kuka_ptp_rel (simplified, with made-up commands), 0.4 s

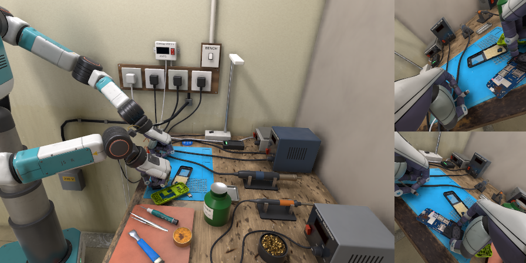R joints 6 34 -5 94 33 -57 19, 509 -336 18, 2 17 -99, 99 -14 -1, 15, tips 15 19 122, 16 66 123, 7 33 74, -8 29 67, -17 31 59. L joints 60 -7 -93 55 27 -55 71, 555 -184 11, 0 -2 -100, -98 22 0, 0, tips 17 -37 104, 21 -53 101, 7 -33 74, -8 -29 67, -17 -31 59. Torso joints 483. Camera 410 -900 482, 34 83 -43, 93 -36 4

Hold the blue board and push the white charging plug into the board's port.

R: PTP_REL {A1 -0.72, A2 -0.16, A3 0.29, A4 0.60, A5 -0.63, A6 1.01, A7 0.12}
R: GRIP(0.0)
R: SET_thumb({thumb_x -0.4, thumb_y 1.2, thumb_z -0.1})
R: SET_index({index_x 0.5, index_y -1.8, index_z -1.0})
R: SET_middle({middle_x 0.0, middle_y 0.0, middle_z -2.3})
R: SET_little({little_x -0.5, little_y -0.2, little_z -3.3})
L: PTP_REL {A1 0.15, A2 -0.48, A3 0.44, A4 -0.59, A5 1.18, A6 -0.87, A7 -0.55}
L: GRIP(0.1)
L: SET_thumb({thumb_x 1.0, thumb_y -3.6, thumb_z -3.0})
L: SET_index({index_x 0.6, index_y 0.8, index_z 0.6})
L: SET_middle({middle_x 0.0, middle_y 0.0, middle_z -2.6})
L: SET_ring({ring_x -0.8, ring_y 0.5, ring_z -1.7})
L: SET_little({little_x -0.8, little_y 0.0, little_z -1.2})
